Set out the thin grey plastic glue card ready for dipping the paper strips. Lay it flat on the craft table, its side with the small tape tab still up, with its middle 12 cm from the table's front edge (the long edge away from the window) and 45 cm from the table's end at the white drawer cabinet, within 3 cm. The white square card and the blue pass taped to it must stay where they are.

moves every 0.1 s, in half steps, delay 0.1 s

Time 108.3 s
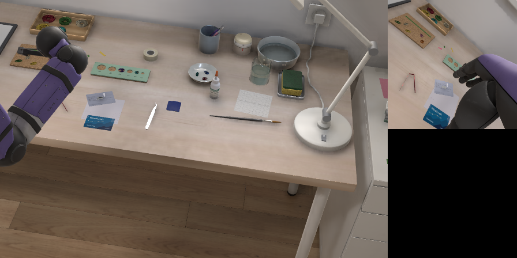C543 R426776578499600500513500599093t515490622i521603619m504605623r487605619l472601598e409751487

hold
Rm500499500
Ri498500500m500485501r500493502l500498501
Ri496500500m500461494r500464501l501481507
Ri495500500m501442477r501442485l504457503
Rm502449466r503439464l509440482
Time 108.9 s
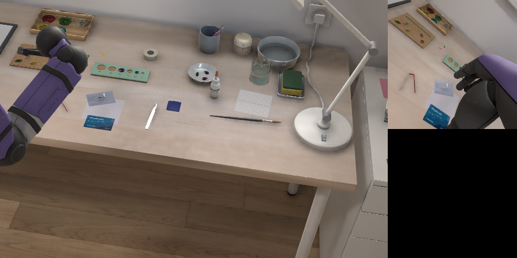C543 R426776578499600500513500599085t515490622i518603619m504577621r487583623l472590603e409751487

Rm502471471r504462462l509452467
Rm501490484r503484472
Rm501497494r501497491l502495487
Rt500501500i500499500r500499494l502498494
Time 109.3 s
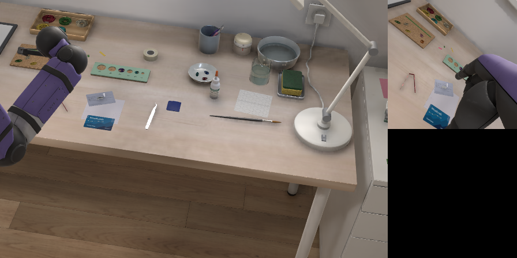C543 R426776578499600500513500599065t515490622i516603619m506537589r491532582l481534575e409751487

R505504514500498497500t500509500i499492502
R515508536503492492500t500512500i499490503m500500499
R523512550503490489500t500511500i499490503
R528514553503488483500t500509496i500490498r500500499
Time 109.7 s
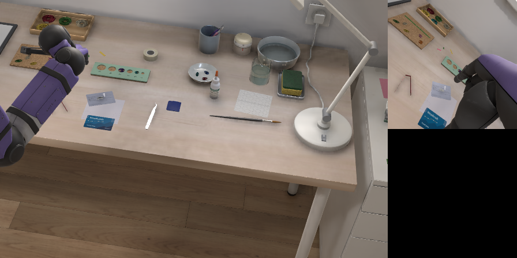C543 R428778583503600501509499600051t515500622i515595621m506536587r491531579l482532571e409751487

R531512559505484479500t500511488i501486486
R531516559508482476500t500510487i501488483
R535514566508480473500t501510489i501491487
R534516567506478472500t502512492i502491495
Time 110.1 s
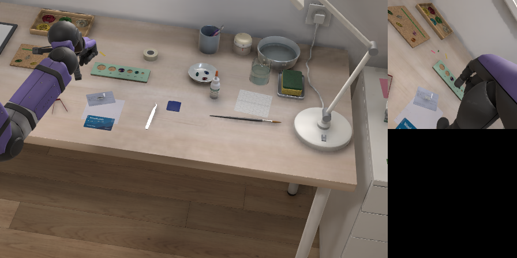C543 R435781596517598505497496600030t515513610i516579608m506536587r491532578l482532571e407750490

R534514567508480473500t502511495i502490499
R532516563508484476500t501511497i501492499
R531516562506486480500t500504499i500494499
R526510553503488486500t500502499i500496499
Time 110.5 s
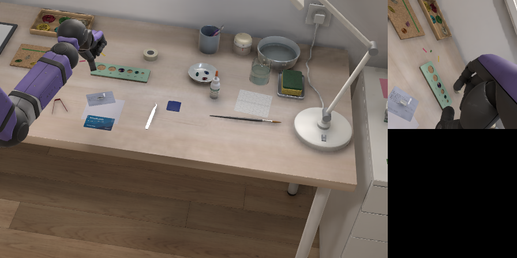C543 R443785610533594512482494598012t517526604i518569605m506536587r491532578l482532571e409747498

R513504529503494492500i500497500
Rt500502500
R499502499i500500501
Rt500502499i501496498m500500499r500499498l501500499
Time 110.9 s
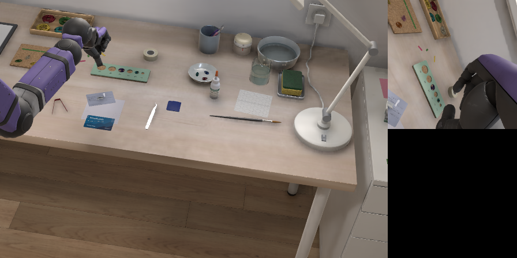C543 R445786615537592515478493597008t517528604i518566605m506536587r491532578l482532571e410744503

R501502501t500500499i500499500m499500500r500500499l500501500
R500512500t500501500m500500501e500510500
R500524500i499502501m500500501l500500501e500526500
R499540499i500501500e500538500
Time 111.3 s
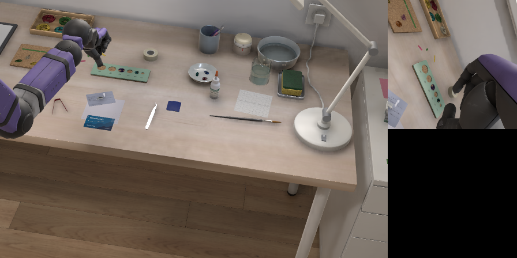C543 R446788615537592515478493597006t517529603i518564605m506536587r491532578l481533570e410745503

R500550500e500542500
R500550500e500542500
R500546500e500542500
R500542500e500542500
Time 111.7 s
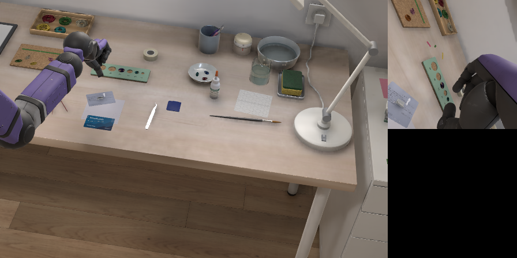C543 R445798615537592515478493597006t517530604i518565605m506536587r491532578l481532570e410754503

R500540500e501542501
R500540500e501542501
R500542500e500542500
R500540500e500542500
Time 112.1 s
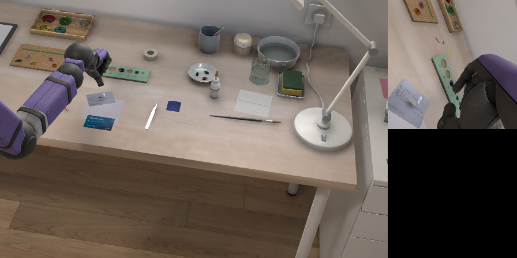C543 R445807615537592515478493597006t517530604i518565605m506536587r491532578l481532570e410763503

R500540500e500542500
R500536500e501542501
R500526500e501538501
hold
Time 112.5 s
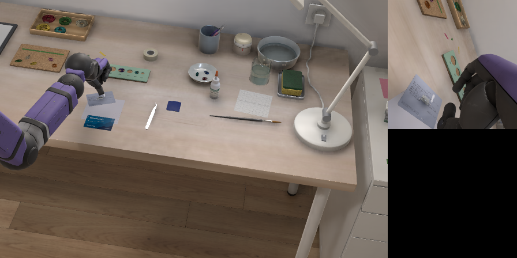C543 R445815615537592515478493597006t517530604i518565605m506536587r491532578l481532570e410772503

hold
hold
hold
hold
R500522500
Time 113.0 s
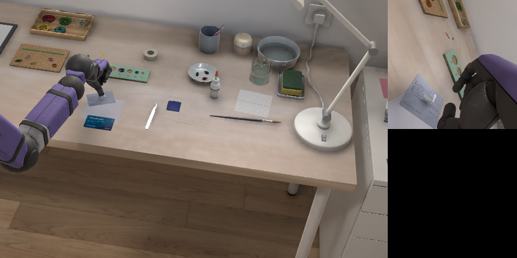C543 R445815615537592515478493597006t517530604i518565605m506536587r491532578l481532570e410774503

R500540500
R499544499
R500538500
R500530500
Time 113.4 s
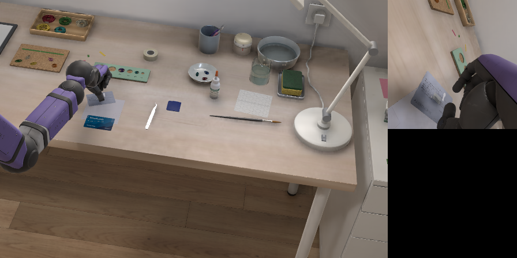C543 R445822615537592515478493597006t517530604i518565605m506536587r491532578l481532570e410774503

R500522500
R500516500
R500512500
R500508500
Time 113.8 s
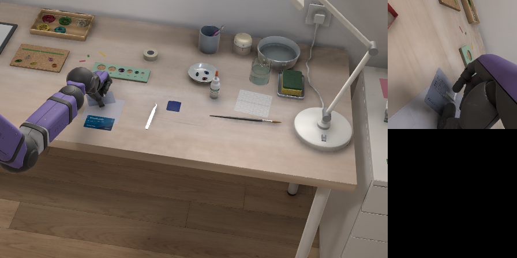C543 R445827615537592515478493597006t517530604i518565605m506536587r491532578l481532570e410774503

R499508499499500501500
hold
Rt501500502
Ri499501501
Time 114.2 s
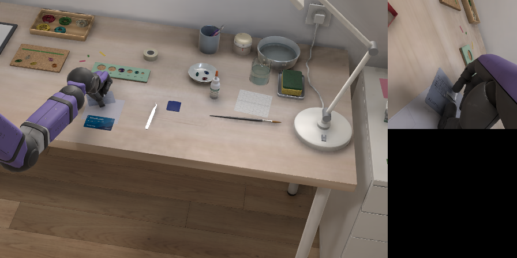C543 R445827616536592515478493597005t517530603i518565605m506536587r491532578l481532570e410774504

R500506497t501502502i500497500
Rt501504501i500496500
Ri501495499
Rt501503500i501495499
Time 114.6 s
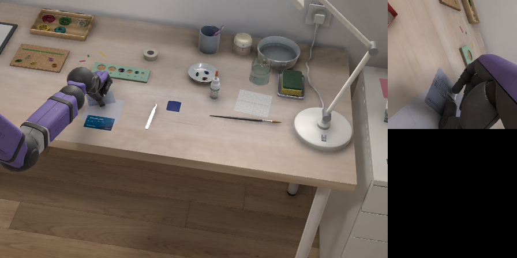C543 R445827616536592515478493597001t517533604i518562605m506536587r491532578l481532570e410774504

Ri501495499
Rt501502501i501495499
Rt501502501i501496499
Rt501503501i499500500
